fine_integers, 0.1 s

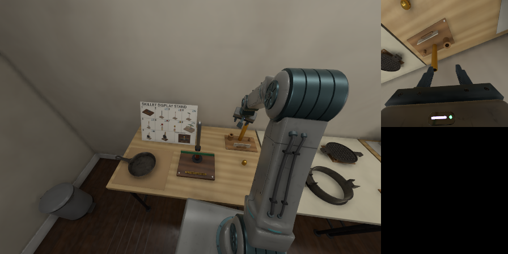R 631 -12 253, 43 -6 -90, 25 97 5, 55. Base. Camera 3 168 792, 68 15 -71, 22 -98 0
63075,-1181,25305,3566,26737,-46,5538,0,0,0

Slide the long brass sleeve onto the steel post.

66097,-4890,22050,2312,26332,-206,5538,14,4,-1
